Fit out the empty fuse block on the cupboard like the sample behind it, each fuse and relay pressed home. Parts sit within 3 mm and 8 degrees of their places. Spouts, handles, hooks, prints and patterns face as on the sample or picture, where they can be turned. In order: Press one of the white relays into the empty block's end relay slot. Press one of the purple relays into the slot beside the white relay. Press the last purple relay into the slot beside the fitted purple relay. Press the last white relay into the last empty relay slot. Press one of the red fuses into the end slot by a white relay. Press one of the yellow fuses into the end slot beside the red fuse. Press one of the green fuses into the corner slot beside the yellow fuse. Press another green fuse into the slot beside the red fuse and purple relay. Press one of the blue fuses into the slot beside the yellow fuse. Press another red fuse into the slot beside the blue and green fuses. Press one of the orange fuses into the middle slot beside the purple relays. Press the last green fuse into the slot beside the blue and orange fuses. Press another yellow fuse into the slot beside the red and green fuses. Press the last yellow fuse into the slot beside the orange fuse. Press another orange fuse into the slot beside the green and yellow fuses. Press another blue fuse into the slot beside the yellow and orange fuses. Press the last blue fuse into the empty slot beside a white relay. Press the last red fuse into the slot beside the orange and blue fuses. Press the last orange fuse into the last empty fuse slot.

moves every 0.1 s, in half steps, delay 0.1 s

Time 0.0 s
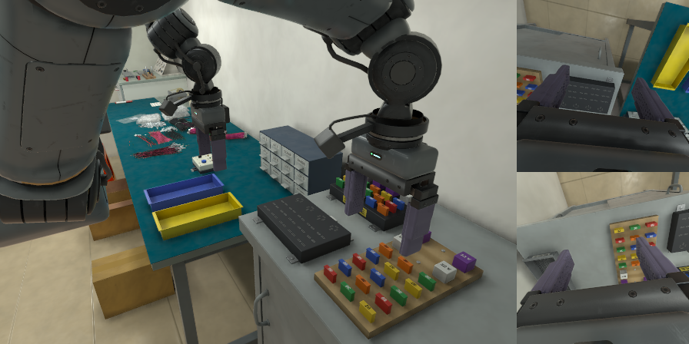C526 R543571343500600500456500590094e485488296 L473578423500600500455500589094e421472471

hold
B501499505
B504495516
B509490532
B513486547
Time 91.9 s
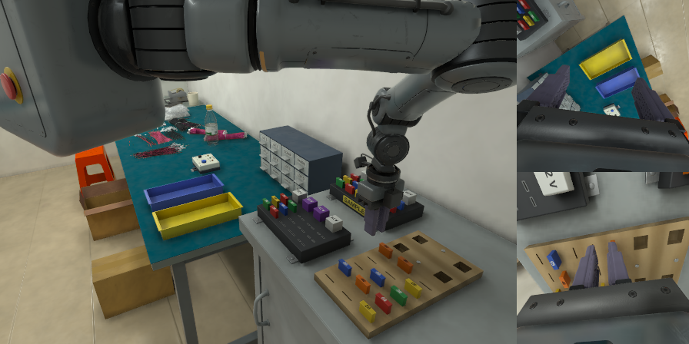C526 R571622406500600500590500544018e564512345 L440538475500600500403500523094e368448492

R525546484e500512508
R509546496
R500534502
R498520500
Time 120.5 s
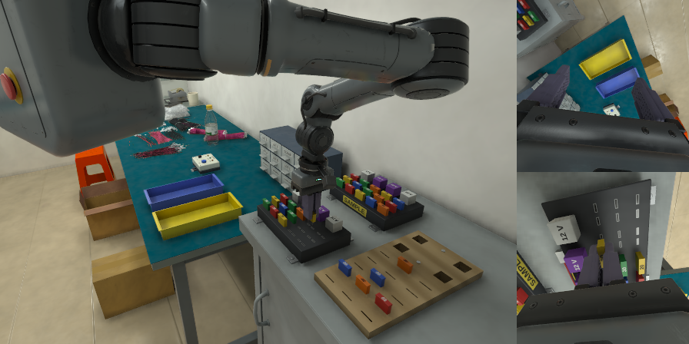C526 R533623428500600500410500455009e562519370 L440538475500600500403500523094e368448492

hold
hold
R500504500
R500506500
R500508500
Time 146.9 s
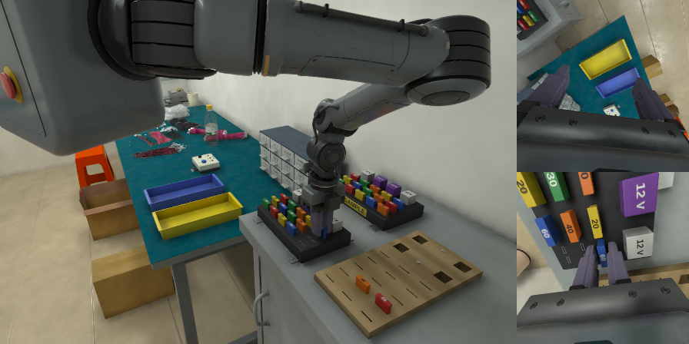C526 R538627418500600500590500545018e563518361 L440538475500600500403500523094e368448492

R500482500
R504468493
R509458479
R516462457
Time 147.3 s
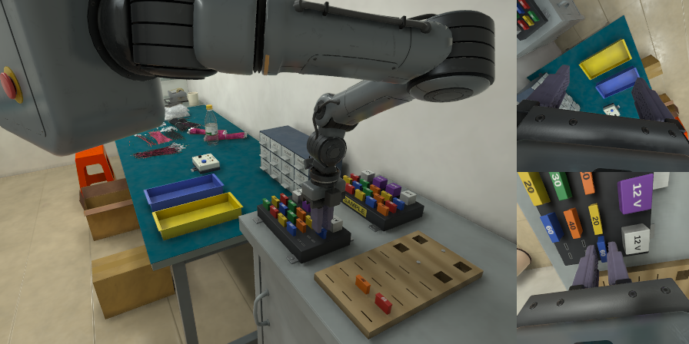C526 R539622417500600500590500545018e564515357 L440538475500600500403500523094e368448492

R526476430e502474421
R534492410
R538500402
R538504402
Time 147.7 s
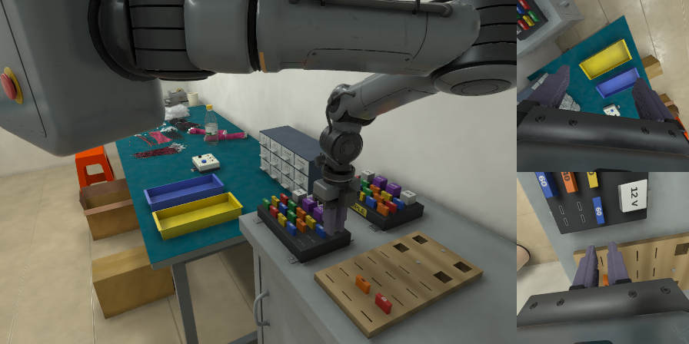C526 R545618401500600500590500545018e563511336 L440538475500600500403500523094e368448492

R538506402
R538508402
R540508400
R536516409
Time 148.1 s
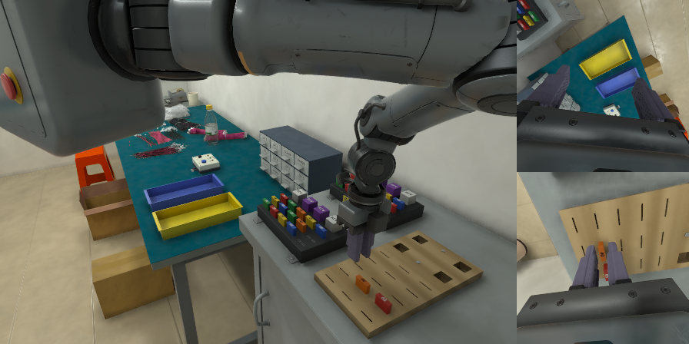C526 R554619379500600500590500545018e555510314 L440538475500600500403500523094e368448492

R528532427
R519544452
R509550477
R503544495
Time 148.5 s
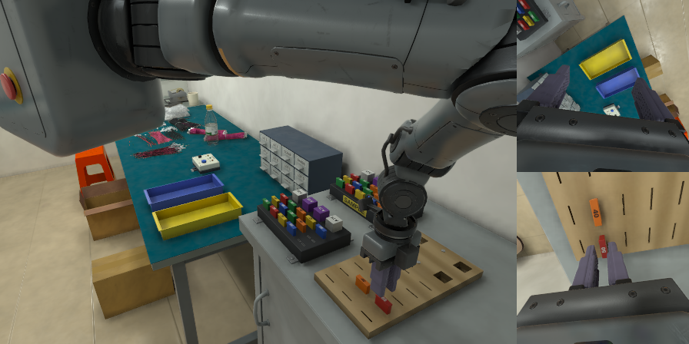C526 R559626365500600500590500544018e552511308 L440538475500600500403500523094e368448492

R502530500
R500514500
R500504500
hold
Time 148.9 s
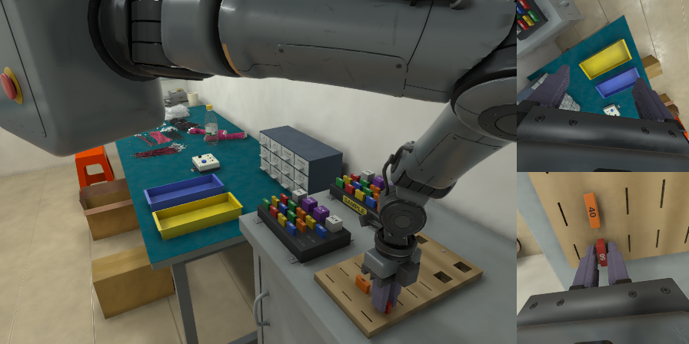C526 R560632365500600500590500545018e553512311 L440538475500600500403500523094e368448492

R500500500
hold
R500500500500500500482
hold
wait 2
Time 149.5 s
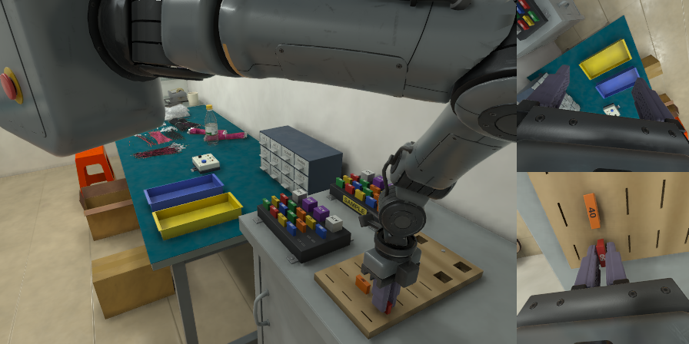C526 R560632365500600500590500545009e553512311 L440538475500600500403500523094e368448492

hold
hold
R500494500
R498484500
R499470502500502500500
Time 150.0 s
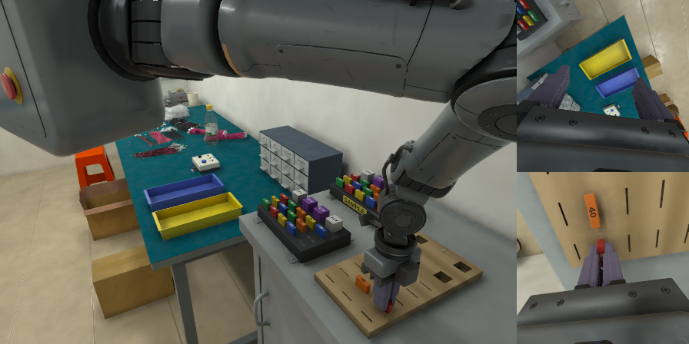C526 R559630365500600500590500545009e552511310 L440538475500600500403500523094e368448492

R499454504500508500500
R495448512500518500500
R487454524500532500500
R482464535500550500500
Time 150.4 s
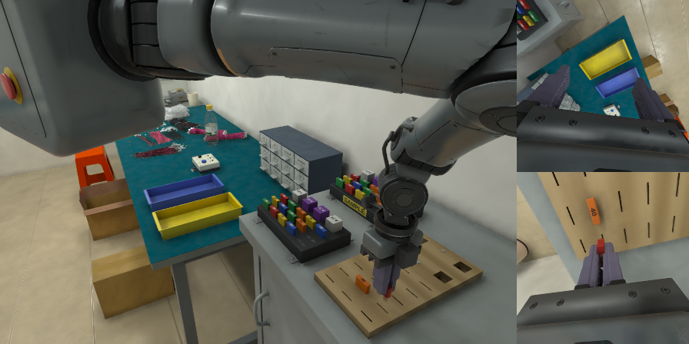C526 R558621366500600500594500535009e550510306 L440538475500600500403500523094e368448492

R477474542500568500500
R474482547500582500500
R471490550500592502500e527498545
R471496550500596502500
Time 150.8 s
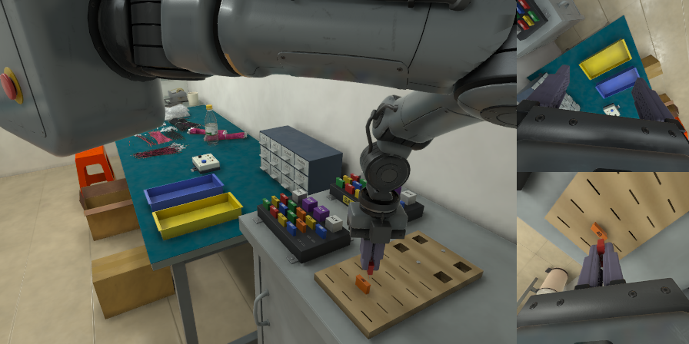C526 R553616376500600500598500481009e553510311 L440538475500600500403500523094e368448492

R473496550500598500500
R470498548498600500500
R473496552500598500500
R473498552500598500500e520504557
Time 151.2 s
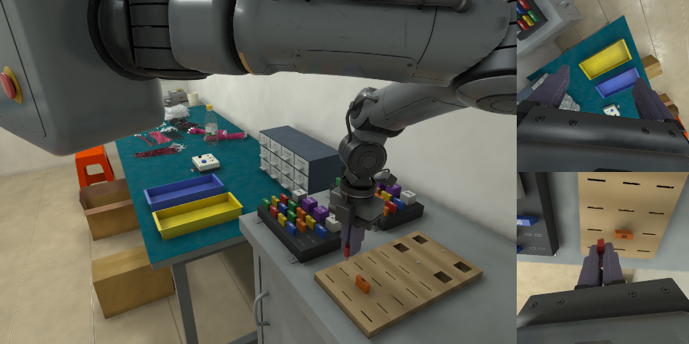C526 R546615389500600500552500414009e560511325 L440538475500600500403500523094e368448492

R471498550500600500500e519500561
R473496550500600500500
R472496548500598500500
R473498550500598500500
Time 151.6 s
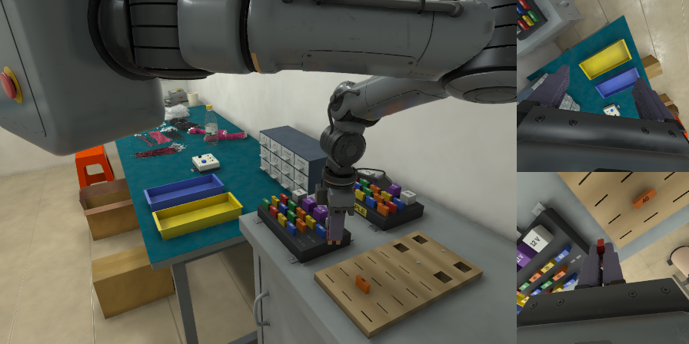C526 R540614400500600500479500402009e563512339 L440538475500600500403500523094e368448492

R473498552500596500500
R473504550500588500500
R472512548500576500500e503514557
R476524539500560500500e500516551
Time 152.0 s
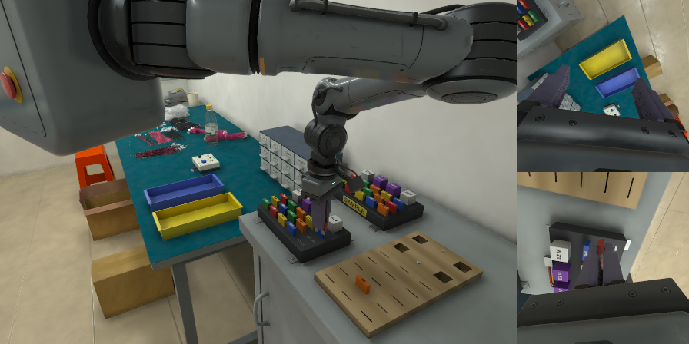C526 R534616411500600500423500436009e564516352 L440538475500600500403500523094e368448492

R486534528500544500500e497522538
R491534514500528500500e497520521
R495524505500514500500
R500514500
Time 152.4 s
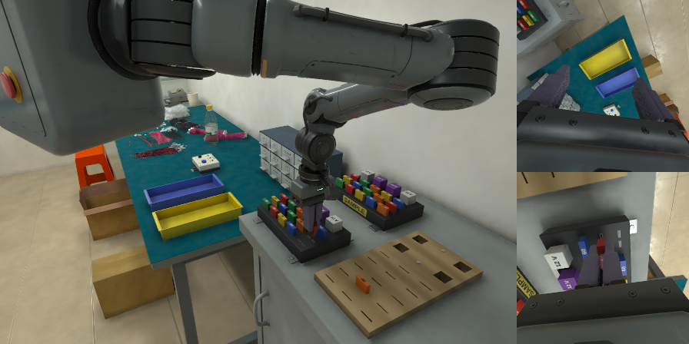C526 R531622415500600499410500456009e563520358 L440538475500600500403500523094e368448492

hold
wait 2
R500502500
R500504500
R500508500
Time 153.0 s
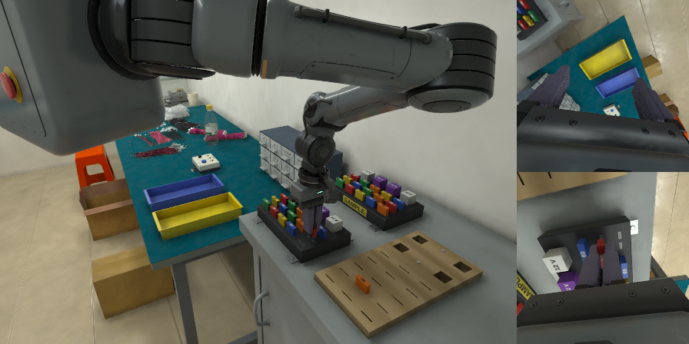C526 R531623415500600499410500456009e563520358 L440538475500600500403500523094e368448492

R500512502
R500518500
R502524500
R500528500
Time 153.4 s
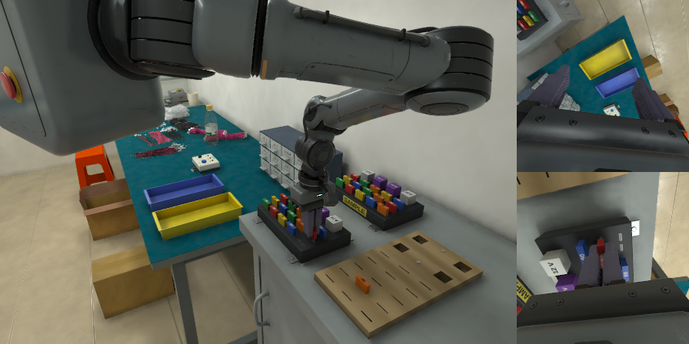C526 R531626415500600499410500456009e563522359 L440538475500600500403500523094e368448492

R500526500
R500524498502500500500
hold
R500508500
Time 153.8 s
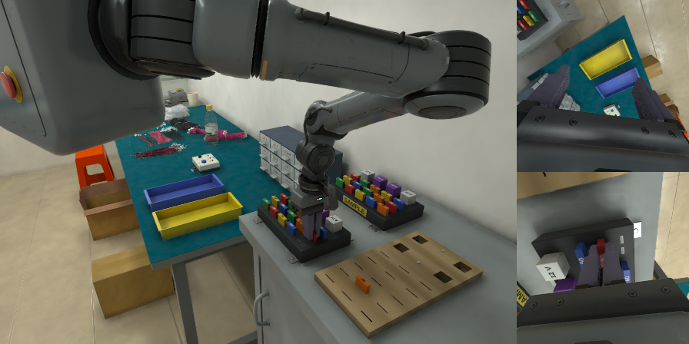C526 R531627415500600500410500455009e563523358 L440538475500600500403500523094e368448492

R500500500
R500498500
hold
hold
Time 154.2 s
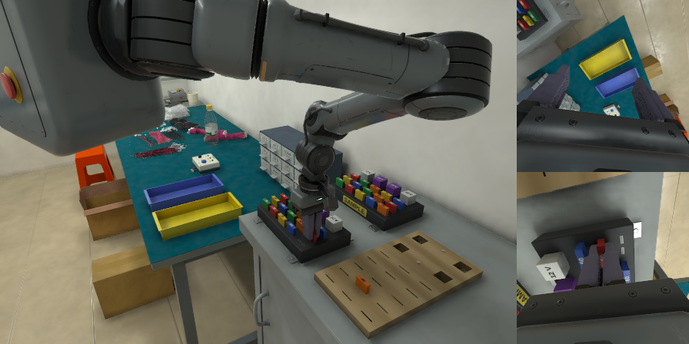C526 R531627415500600500410500455009e563523358 L440538475500600500403500523094e368448492

hold
R500498500500500500510
R500498500500500500509
hold
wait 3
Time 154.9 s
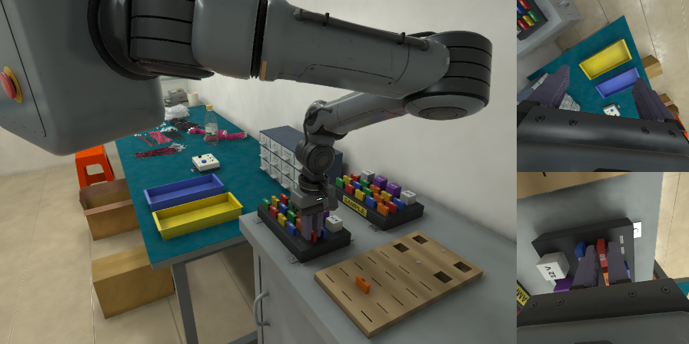C526 R531627415500600500410500455018e563522358 L440538475500600500403500523094e368448492

R500494500
R500484500
R503470495
R508460484
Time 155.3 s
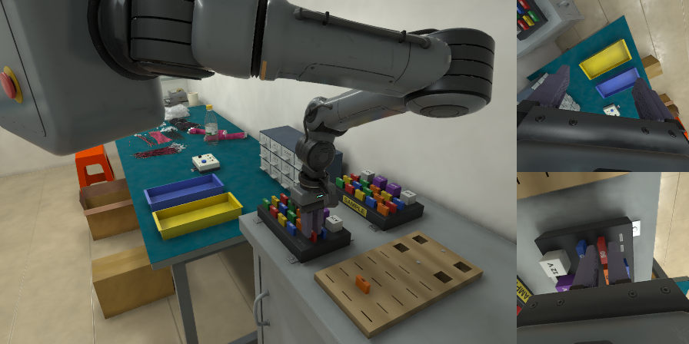C526 R532623414500600500410500456018e563521357 L439538475500600500403500523094e368448492

R522462462
R536476438
R544492419e494476407
R549502412
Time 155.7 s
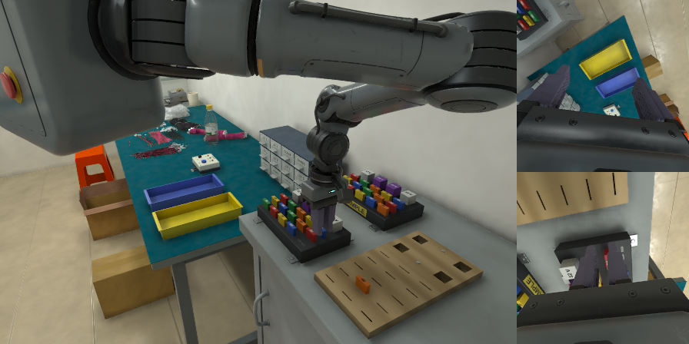C526 R539618402500600500410500456018e563515341 L440538475500600500403500523094e368448492

R551506412
R550510410
R547520421
R536534436
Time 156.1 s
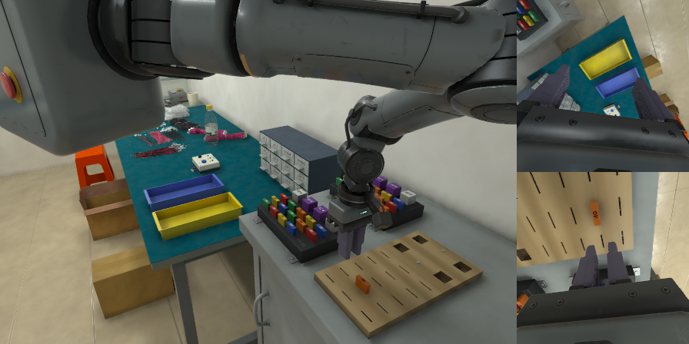C526 R550620383500600500410500456018e558513320 L440538475500600500403500523094e368448492

R523546458
R512550481
R503542497
R500528502
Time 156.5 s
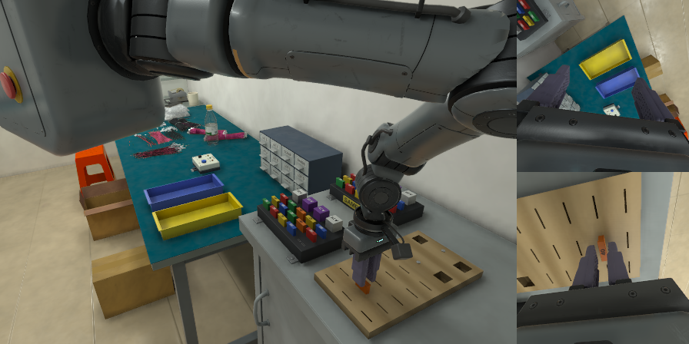C526 R553630377500600500411500455018e557515319 L440538475500600500403500523094e368448492

R500514500
R500504500
hold
hold
R500500500500500500482
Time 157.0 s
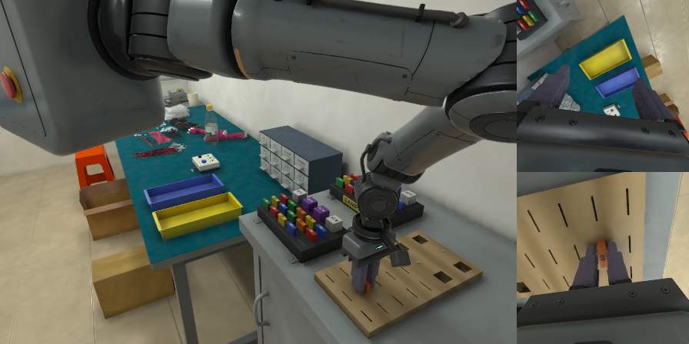C526 R553632377500600500410500456018e557515320 L440538475500600500403500523094e368448492

hold
hold
hold
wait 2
R500494500
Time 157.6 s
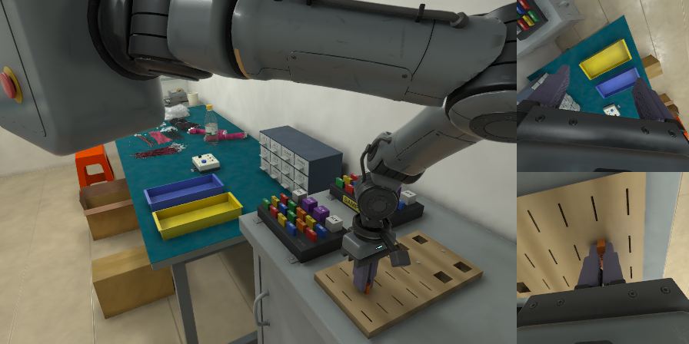C526 R553632377500600500410500455009e557515320 L440538475500600500403500523094e368448492

R500484500
R499466502
R494446508
R481440523
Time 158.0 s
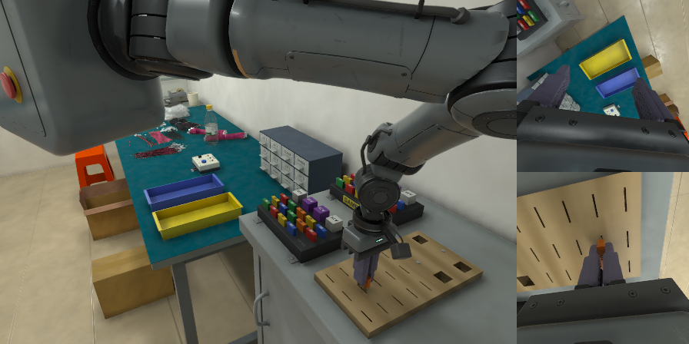C526 R553625378500600500410500455009e556513317 L440538475500600500403500523094e368448492

R465446543
R451460561e524496556
R441476570
R438488577
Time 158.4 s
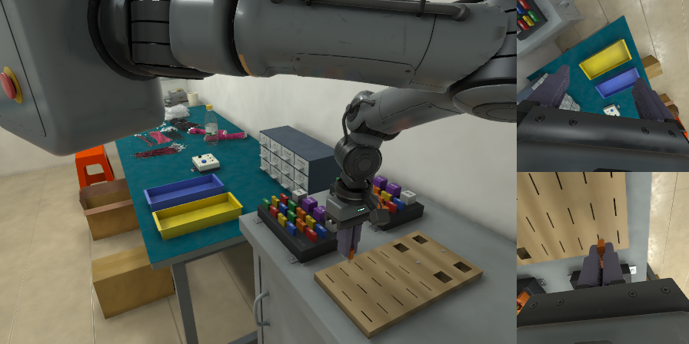C526 R543615390500600500410500456009e560512328 L440538475500600500403500523094e368448492

R434494577
R438500575
R445510569
R455522552
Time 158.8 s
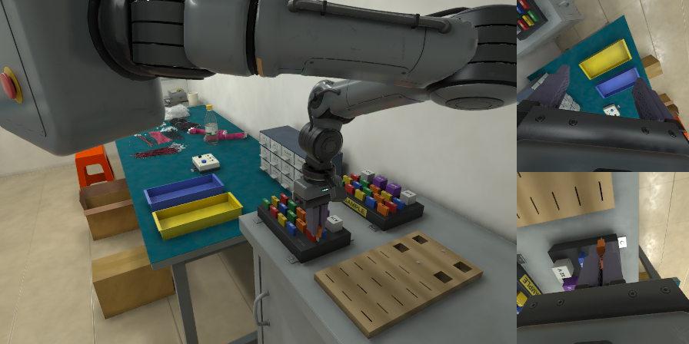C526 R529616407500600500410500456009e564517350 L440538475500600500403500523094e368448492

R471534534e498520552
R487534515e496516528
R497524505e499510506
R500512500e499504502
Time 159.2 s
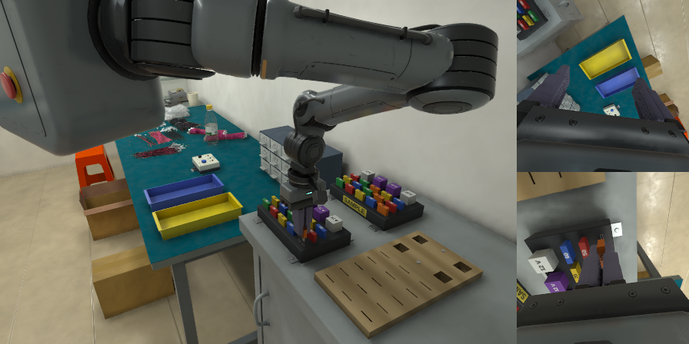C526 R525622411500600500410500456009e563520357 L440538475500600500403500523094e368448492

hold
R500502500
hold
R500500500
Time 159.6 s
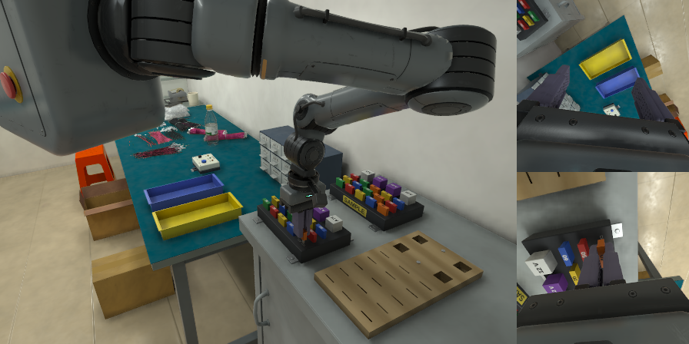C526 R525623411500600500410500455009e563521357 L440538475500600500403500523094e368448492

R500500500
R500502500
R500506500
R500510502
R500516500
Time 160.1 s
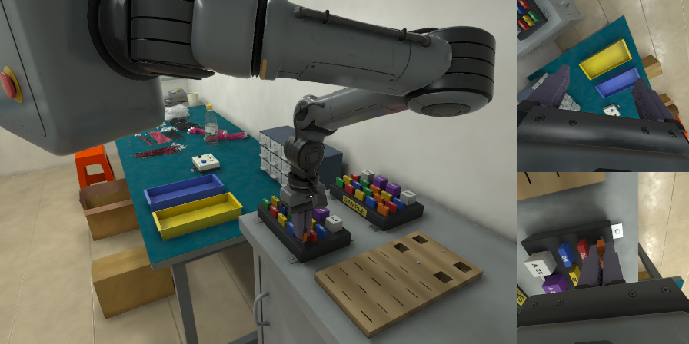C526 R525624411500600500410500456009e563522358 L440538475500600500403500523094e368448492

R500522500
R500526500
R500526500
R500526500
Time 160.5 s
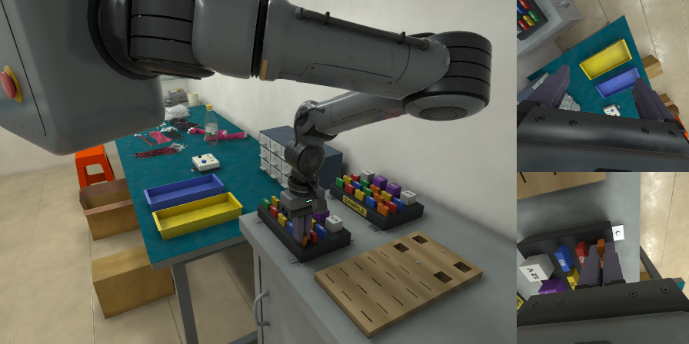C526 R525627411500600500410500455009e562523358 L440538475500600500403500523094e368448492

hold
R500514500
R500504500
R500500500
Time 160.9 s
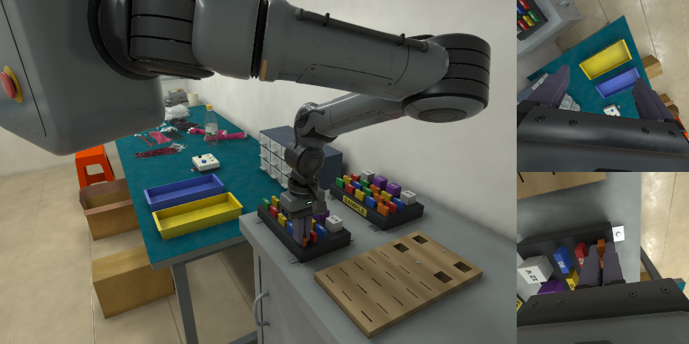C526 R525627411500600500410500455009e562523358 L440538475500600500403500523094e368448492

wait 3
R500500500500500500510
R500500500500500500509
hold
hold
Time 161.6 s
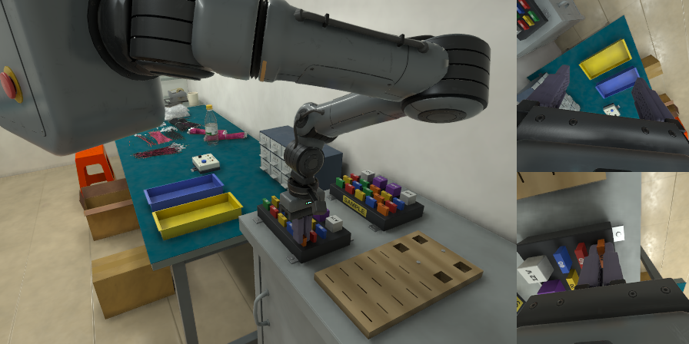C526 R525627411500600500410500456009e562523358 L440538475500600500403500523094e368448492

hold
hold
R500498500
R500490500
R500476500
